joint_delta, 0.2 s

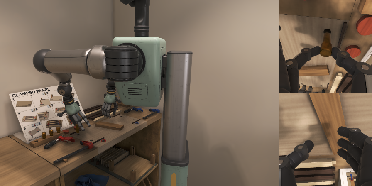R joints 98 77 -121 136 -71 -19 79, 331 -346 945, 6 -2 -100, 40 92 1, 43, tips 0 -31 145, 23 30 147, 0 30 147, -23 30 147. L joints 91 -10 -114 70 -56 18 -30, 481 -166 932, -13 -21 -97, 91 -41 -4, 15, tips 0 18 144, 23 -86 142, 0 -15 146, -23 -86 142. Torso joints 832. Base. Camera -119 852 1413, 20 -95 -24, -98 -21 1

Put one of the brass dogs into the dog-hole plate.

R500500500501500500501501t500499500i500500500m500500500r500500500 L501499499499498501501486t500475488i500498499m500534480r500500500 B500500500
